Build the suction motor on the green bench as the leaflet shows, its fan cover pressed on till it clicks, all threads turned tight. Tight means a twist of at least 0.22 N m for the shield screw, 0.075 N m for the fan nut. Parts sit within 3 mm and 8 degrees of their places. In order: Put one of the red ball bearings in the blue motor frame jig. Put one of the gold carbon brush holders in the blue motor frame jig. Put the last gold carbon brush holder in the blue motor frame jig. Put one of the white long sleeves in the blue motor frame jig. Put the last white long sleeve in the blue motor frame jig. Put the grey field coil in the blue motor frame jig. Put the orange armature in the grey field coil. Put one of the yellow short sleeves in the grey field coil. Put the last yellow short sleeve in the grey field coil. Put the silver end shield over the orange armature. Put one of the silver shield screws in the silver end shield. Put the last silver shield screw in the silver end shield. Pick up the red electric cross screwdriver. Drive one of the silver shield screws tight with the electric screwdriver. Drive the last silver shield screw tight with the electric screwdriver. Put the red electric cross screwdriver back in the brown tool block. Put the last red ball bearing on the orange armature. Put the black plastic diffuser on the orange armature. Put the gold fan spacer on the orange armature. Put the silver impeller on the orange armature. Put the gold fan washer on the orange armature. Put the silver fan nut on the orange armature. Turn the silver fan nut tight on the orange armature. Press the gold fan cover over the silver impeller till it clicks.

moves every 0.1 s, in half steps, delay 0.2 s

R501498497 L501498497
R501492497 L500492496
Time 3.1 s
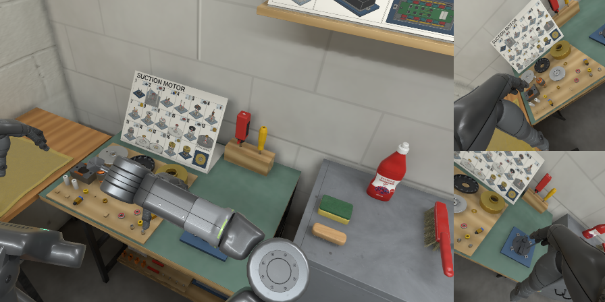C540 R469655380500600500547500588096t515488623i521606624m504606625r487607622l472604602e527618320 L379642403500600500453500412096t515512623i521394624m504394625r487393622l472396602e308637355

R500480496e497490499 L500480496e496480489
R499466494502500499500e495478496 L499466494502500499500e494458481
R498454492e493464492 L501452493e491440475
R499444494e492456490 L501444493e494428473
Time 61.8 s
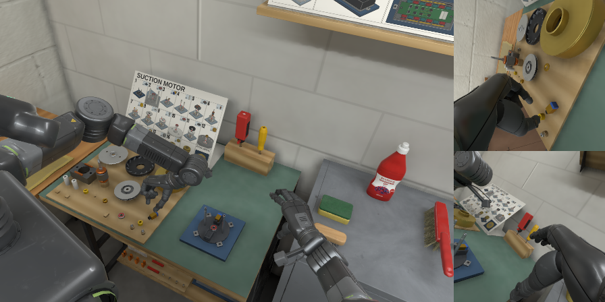C540 R546681399476576560484436575096t515488623i521606624m504606625r487607622l472604602e553618289 L451702420464587465571500429014t515473624i516433626m507456574r490459566l478461559e416628429

hold
hold
hold
L499508498e507496496
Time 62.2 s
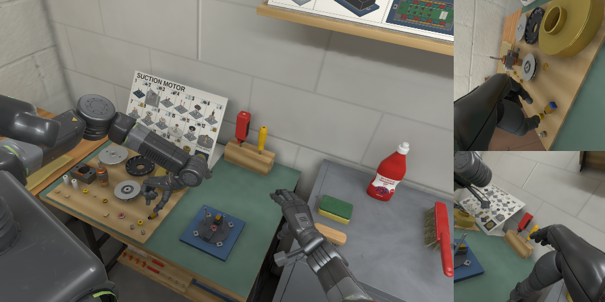C540 R546681399476576560484436575096t515488623i521606624m504606625r487607622l472604602e553618289 L451702420464586464571500429014t515473624i516433626m507456574r490459566l478461559e417626428

L499520498e517496493
L500534500e522500490
L498540501
L497536499
L497528499
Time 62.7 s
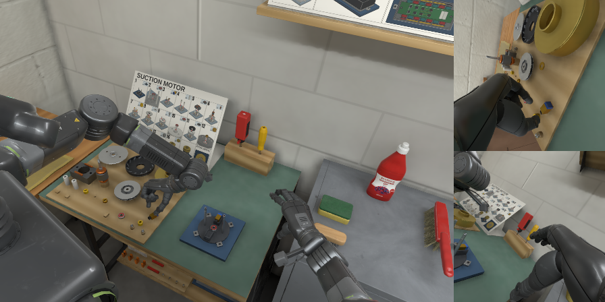C540 R546681399476576560484436575096t515488623i521606624m504606625r487607622l472604602e553618289 L452706420464586464571500429014t515473624i516433626m507456574r490459566l478461559e419625427

L497514499
hold
hold
hold
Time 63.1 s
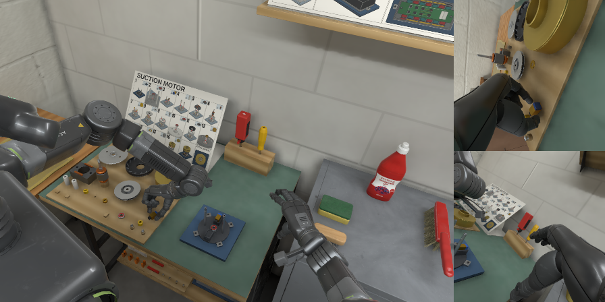C540 R546681399476576560484436575096t515488623i521606624m504606625r487607622l472604602e553618289 L452712420464586464571500429014t515473624i516433626m507456574r490459566l478461559e421629426

L498500501
hold
hold
hold
Lt500497500i500503500
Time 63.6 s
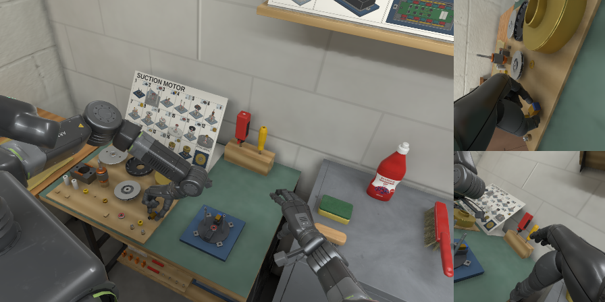C540 R547681399476576560484436575096t515488623i521606624m504606625r487607622l472604602e553618289 L452712420464586464571500429014t515473624i516433626m507456574r490459566l478461559e421629426

Lt500495500i500505500
Lt500495500i500505500
Lt500496500i500506500
Lt500496500i501506500
Lt500496500i501506500
Lt500499500i500502500
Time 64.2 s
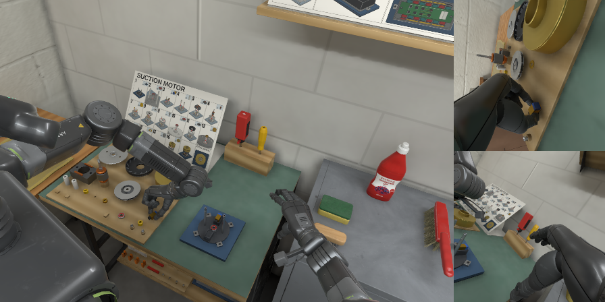C540 R546681399476576560484436575096t515488623i521606624m504606625r487607622l472604602e553618289 L452712420464586464571500429006t515468624i516439626m507456574r490459566l478461559e421629426

L497498499t500495499i500506498m500500499r500500499
Lt501491497i502510496m500500497r500500497l501499498
Lt501488496i502512495
Lm500500497r500500497l501499497
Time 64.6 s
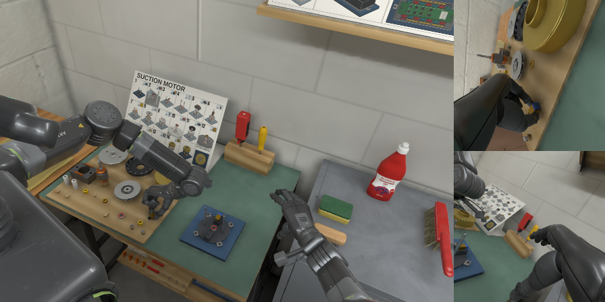C540 R546681399476576560484436575096t515488623i521606624m504606625r487607622l472604602e553618289 L452712420464586464571500429004t515468625i516442626m507456574r490459566l478461559e421629426

Lt501487496i502512496m500500497r500500497
Lm500500497l500500498
Lm500500497r500500497l500500498
hold
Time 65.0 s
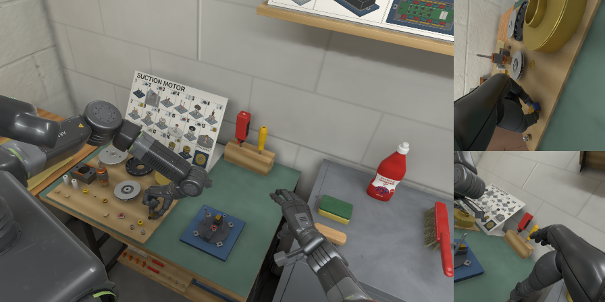C540 R546681399476576560484436575096t515488623i521606624m504606625r487607622l472604602e553618289 L452712420464586464571500429003t515467624i516443625m507456570r490459562l479460556e421629426

Li501512496m500500497r500500497l500500498
L497490499
L497478499m500500497r500499497l500499498
L502470492502512499500
